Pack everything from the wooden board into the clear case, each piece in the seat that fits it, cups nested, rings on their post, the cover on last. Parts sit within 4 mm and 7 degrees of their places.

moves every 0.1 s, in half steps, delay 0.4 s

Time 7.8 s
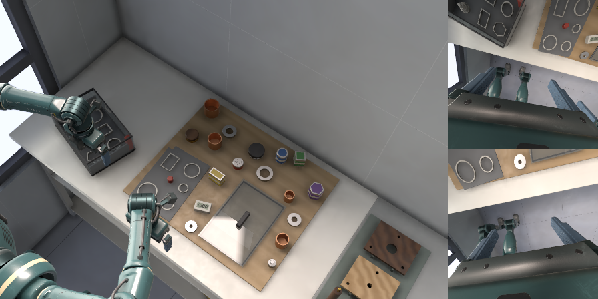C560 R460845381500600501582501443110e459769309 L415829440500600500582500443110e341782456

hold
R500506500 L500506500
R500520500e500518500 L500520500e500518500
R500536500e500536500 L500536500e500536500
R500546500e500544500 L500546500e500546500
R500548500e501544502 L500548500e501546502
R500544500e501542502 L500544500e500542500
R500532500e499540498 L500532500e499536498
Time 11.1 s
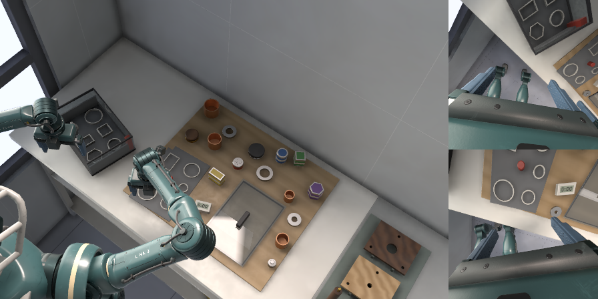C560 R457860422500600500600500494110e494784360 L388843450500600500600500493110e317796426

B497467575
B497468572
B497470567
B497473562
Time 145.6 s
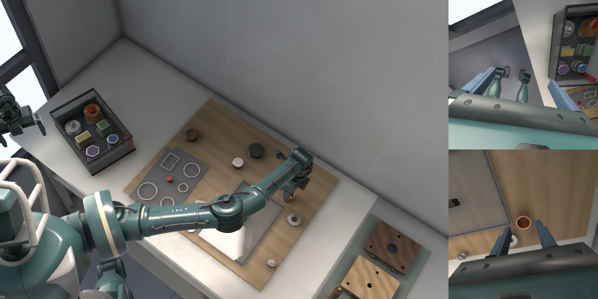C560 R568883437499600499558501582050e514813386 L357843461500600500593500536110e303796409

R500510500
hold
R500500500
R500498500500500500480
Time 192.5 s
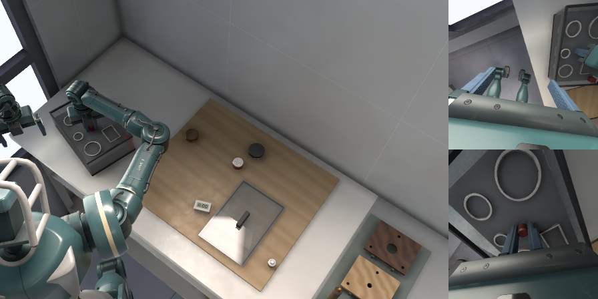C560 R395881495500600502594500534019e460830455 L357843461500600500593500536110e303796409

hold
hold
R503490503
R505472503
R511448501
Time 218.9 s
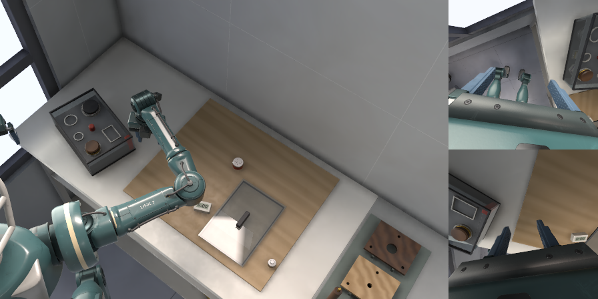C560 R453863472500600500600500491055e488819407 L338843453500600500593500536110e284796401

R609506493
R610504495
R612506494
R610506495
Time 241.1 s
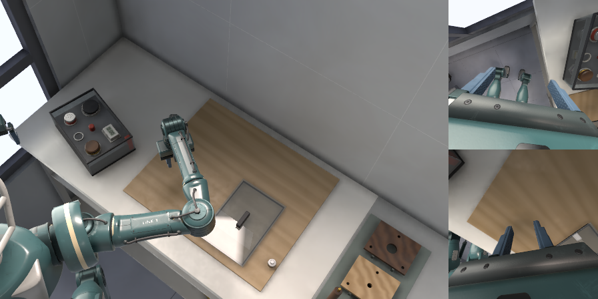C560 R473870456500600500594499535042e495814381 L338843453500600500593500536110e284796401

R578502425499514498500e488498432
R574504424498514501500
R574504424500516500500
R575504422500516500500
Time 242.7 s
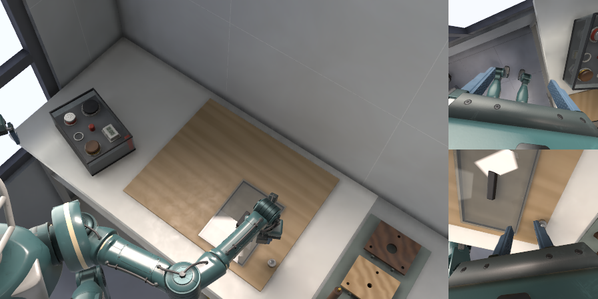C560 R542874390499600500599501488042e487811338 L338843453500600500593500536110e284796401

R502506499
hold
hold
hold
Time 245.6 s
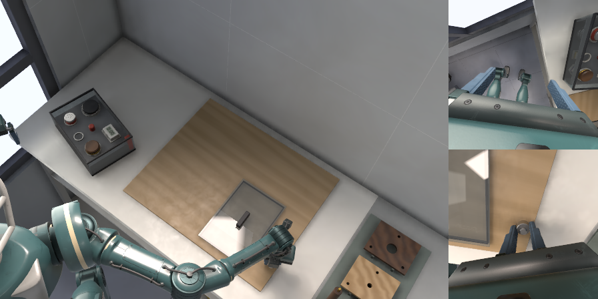C560 R551893380499600500598500482025e489822341 L338843453500600500593500536110e284796401

R439462569
R431478578500502500500
R428486581
R427488584
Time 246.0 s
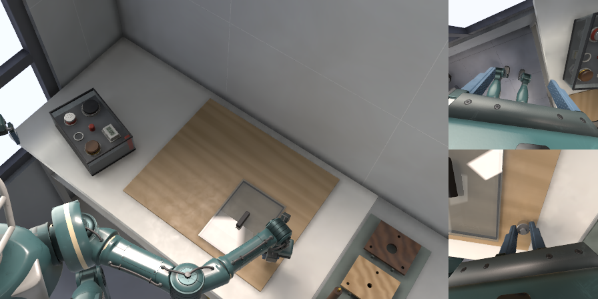C560 R548885385500600500598500482025e488818340 L338843453500600500593500536110e284796401

R427490584e510496524
R429490583501502502500e511500528
R429490583e515500537
R428490581e515496544
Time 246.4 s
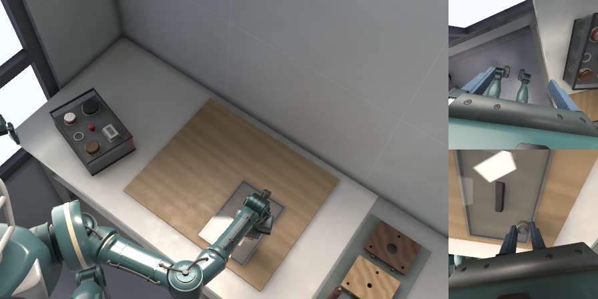C560 R532881401500600499598499481025e488813340 L338843453500600500593500536110e284796401

R426490582500502500500e516502547
R428488579
R426488580
R422492577
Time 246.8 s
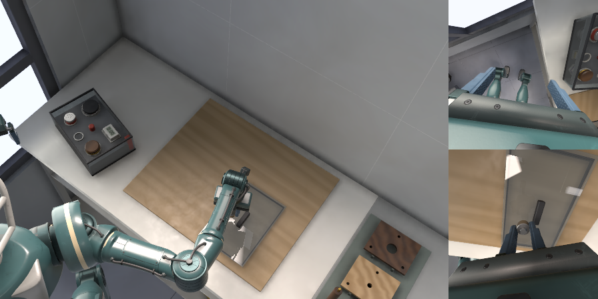C560 R516878419500600499598500480025e491812346 L338843453500600500593500536110e284796401

R417490574
R419488572501502502500
R417488568e503512573
R413490567502502499500e500516574
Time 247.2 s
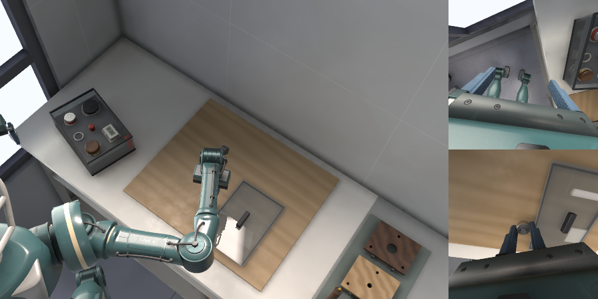C560 R499876436500600499598499479025e494812358 L338843453500600500593500536110e284796401

R412490564e496516575
R409488560500502500500e490516584
R407488557
R406490553
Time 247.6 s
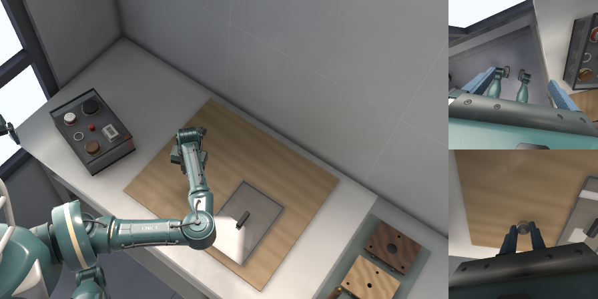C560 R484874449500600499598500478025e496813374 L338843453500600500593500536110e284796401

R402490548501500502500
R401488546501502502500
R398490543
R398490536
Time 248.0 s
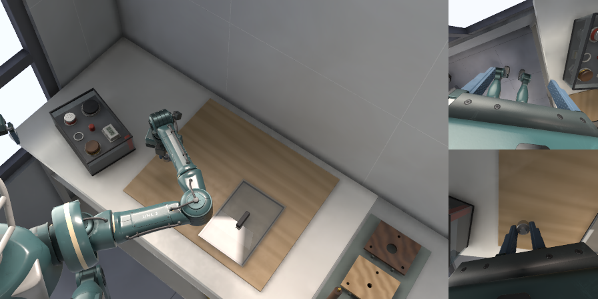C560 R461871463501600500597499477025e494817392 L338843453500600500593500536110e284796401

R397490533
R396488531500502500500
R396488529e440500573
R394490529e434496569
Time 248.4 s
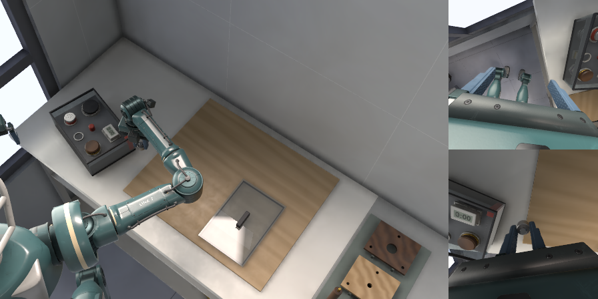C560 R439869472500600500597500476025e487820410 L338843453500600500593500536110e284796401

R395490527e429502564
R397492526501502502500e425502559
R396496529
R400504528
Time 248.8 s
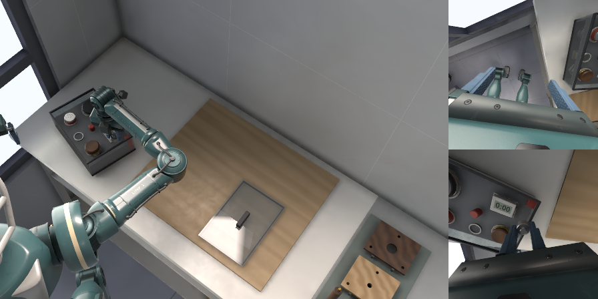C560 R416866479501600500597500475025e474822427 L338843453500600500593500536110e284796401

R424528519
R455550511
R481552506
R494542502
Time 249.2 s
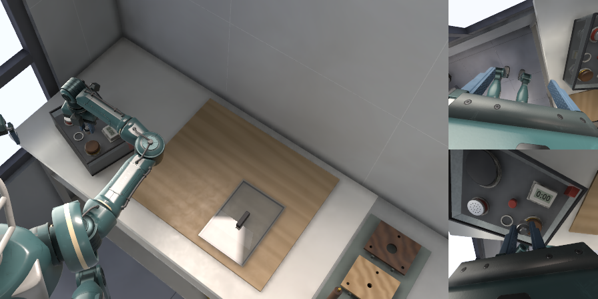C560 R393865484500600501597500474025e458822440 L338843453500600500593500536110e284796401

R500522500
hold
R502500499500502500500
hold
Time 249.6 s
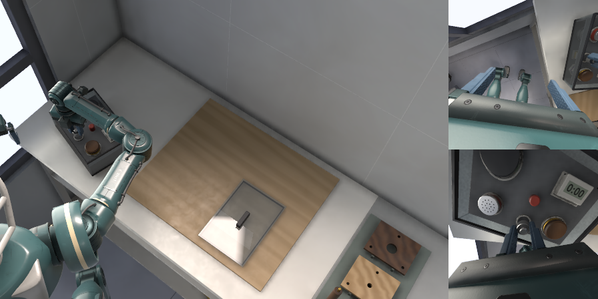C560 R384874487499600501597501474025e448826445 L338843453500600500593500536110e284796401

hold
hold
hold
hold
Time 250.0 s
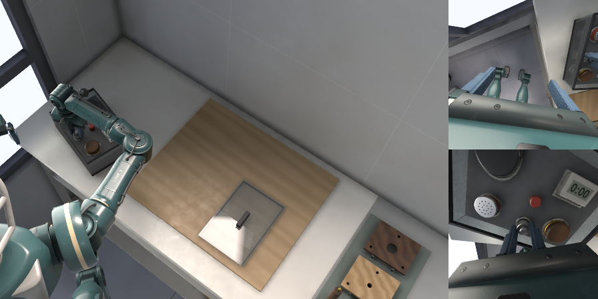C560 R384876486499600501596501473025e448827444 L338843453500600500593500536110e284796401

hold
R500500500
R500504500
R500508500
R500510500
R500510500
R500510500
R500506500
R500502500
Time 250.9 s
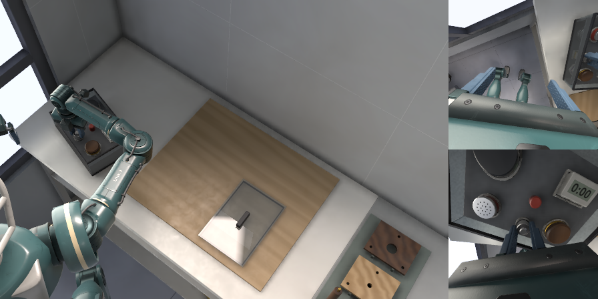C560 R384877486499600501596501473025e448827444 L338843453500600500593500536110e284796401

hold
hold
R500502500500500500510
R500502500500500500506
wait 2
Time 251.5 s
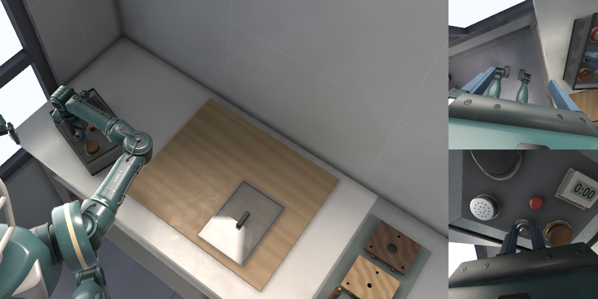C560 R384879486499600501596501473025e448828444 L338843453500600500593500536110e284796401

hold
R500500500
hold
hold
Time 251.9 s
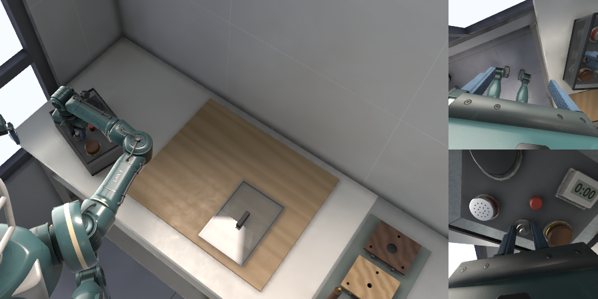C560 R384879486499600501596501473031e448828444 L338843453500600500593500536110e284796401

R500486500
R502470499
R513450494
R530442483500502500505
R559458469500504500500
R585482457500506500500e580484456
R597498450500506500500
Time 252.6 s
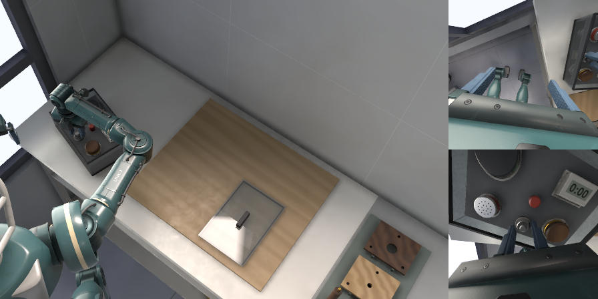C560 R385875486499600501596501473031e448827444 L338843453500600500593500536110e284796401

R599502450500506500500
R597506450497506499500
R595506451497508499500
R599506450498508501500
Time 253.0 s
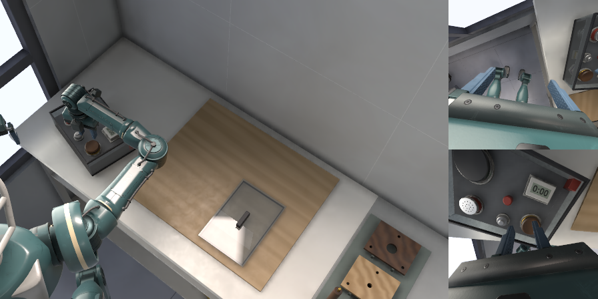C560 R399867479500600502595501470036e460823439 L338843453500600500593500536110e284796401

R598506448500506500500
R595506451499506498500
R595506451499506498500
R597506450500506500500
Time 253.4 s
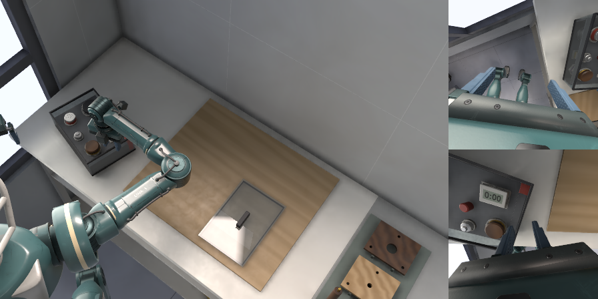C560 R421869468500600501594500465036e478822423 L338843453500600500593500536110e284796401

R597506450498506501500
R595506451497506499500
R595506451499506498500
R599506450500508500500
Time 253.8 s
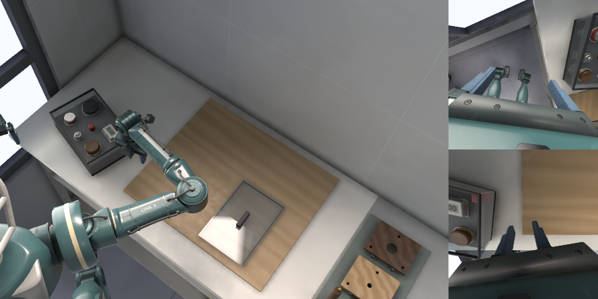C560 R442870458500600501592500461036e490819402 L338843453500600500593500536110e284796401

R597504450500508500500e502488413
R597504450499506498500e497492423
R597506450499506498500e493492430
R597506450500506500500e491494436
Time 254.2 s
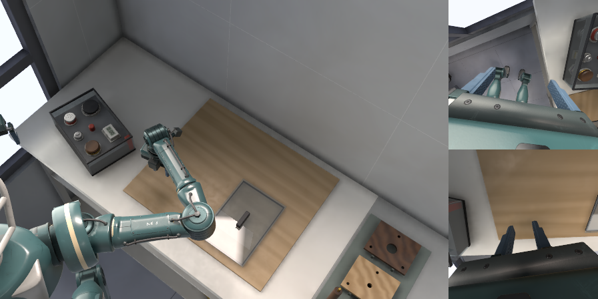C560 R463872447500600500590500457036e495814380 L338843453500600500593500536110e284796401

R595506451500506500500e490496446
R599506450499508498500e490494457
R597506450499508498500e490496465
R595506451500506500500e492502471
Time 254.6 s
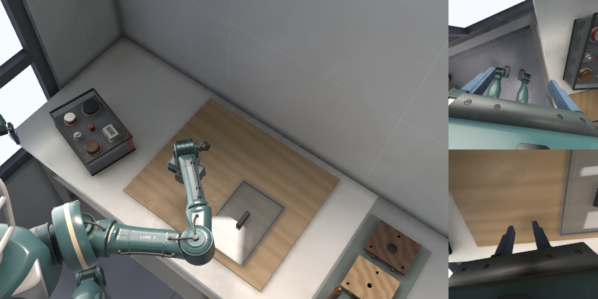C560 R485873437500600500588500452036e495812363 L338843453500600500593500536110e284796401

R595506451500506500500e494506477
R593512452499506498500
R586520456499506498500
R561526469
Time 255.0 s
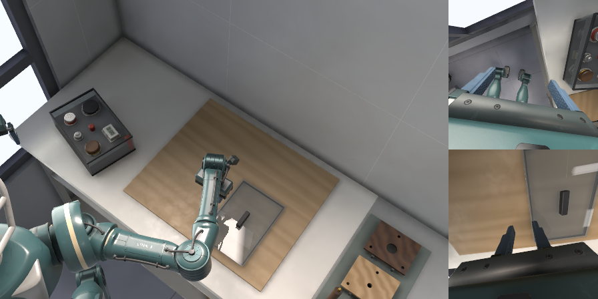C560 R506874426500600500585500448036e493811353 L338843453500600500593500536110e284796401

R533526485
R513516496499502498500
hold
hold
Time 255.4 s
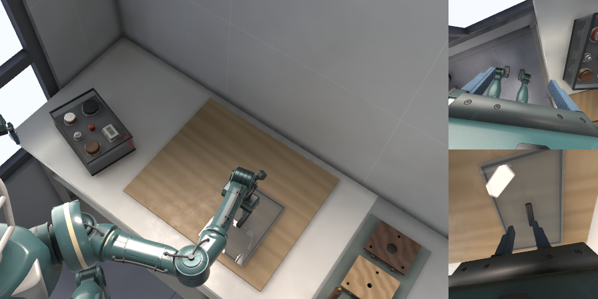C560 R526878417500600500583500444036e492813349 L338843453500600500593500536110e284796401

hold
hold
hold
hold
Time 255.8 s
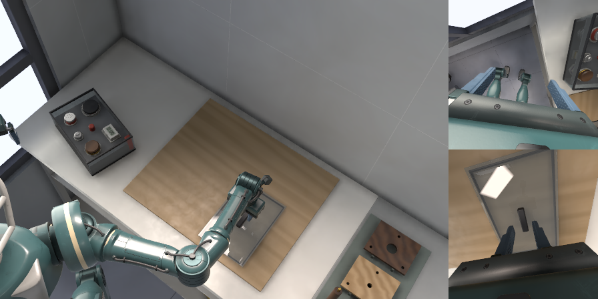C560 R528881416500600500582500443036e492814350 L338843453500600500593500536110e284796401

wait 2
R500510500
R502520499
R502532499
R500540500
R500536500
R500526500
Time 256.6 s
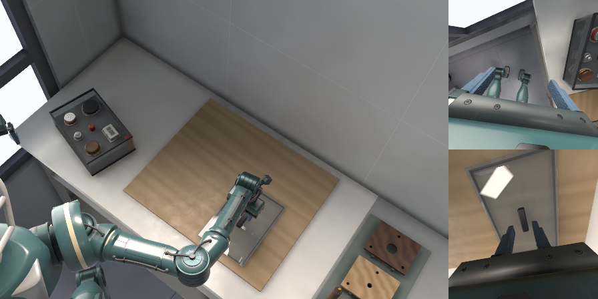C560 R528881416500600500582499443036e492814350 L338843453500600500593500536110e284796401

R500520500
R500516500
R500510500
hold
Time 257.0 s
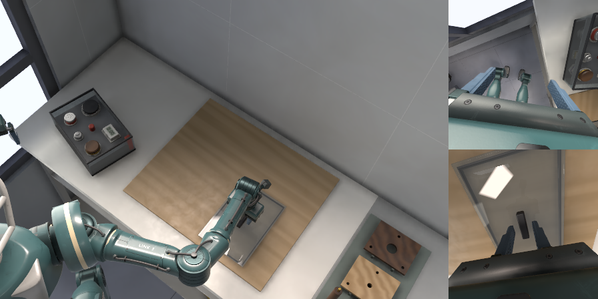C560 R528889416500600500582500443036e493816351 L338843453500600500593500536110e284796401

hold
R500500500500500500472
hold
hold
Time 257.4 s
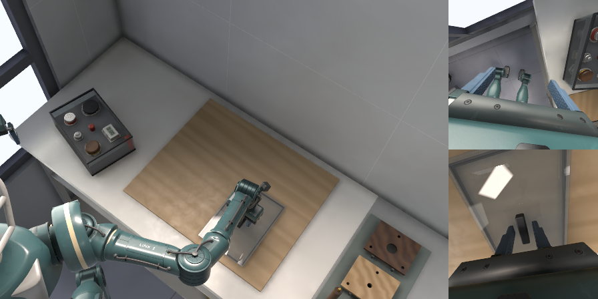C560 R528892416500600500582500443036e493817352 L338843453500600500593500536110e284796401

hold
hold
hold
hold
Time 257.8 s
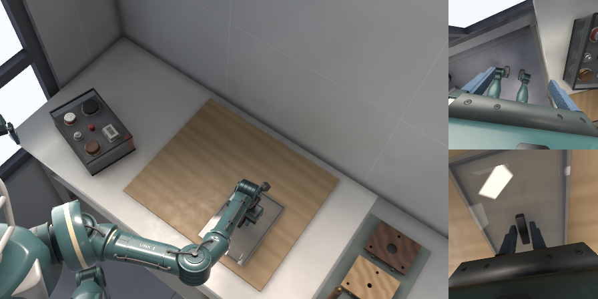C560 R528892416500600500582500443027e493817352 L338843453500600500593500536110e284796401

hold
R500482500
R497462503500498500500
R479442513500494500500
R456432527500488500500
R434444541500482500500e499486503
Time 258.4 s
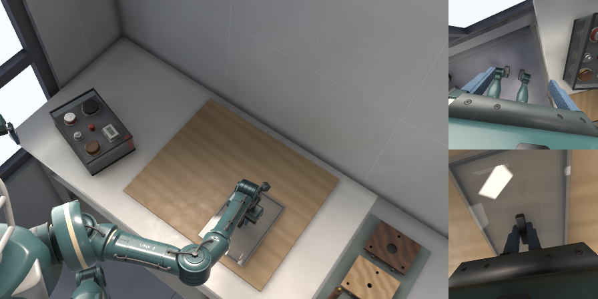C560 R528892416500600500582500443016e493817352 L338843453500600500593500536110e284796401

R418462551500478500500e501494510
R411474555500474500500e505496521
R408480559500474500500e509496533
R408482559500474500500e510502537
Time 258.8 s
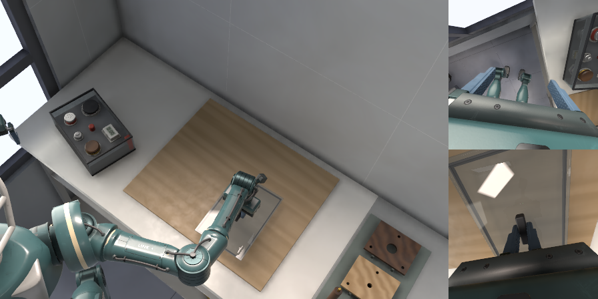C560 R524881419500600500585499447016e492813351 L338843453500600500593500536110e284796401

R408482559502474499500
R406482559500474500500
R409482556499474498500
R409482556499474498500
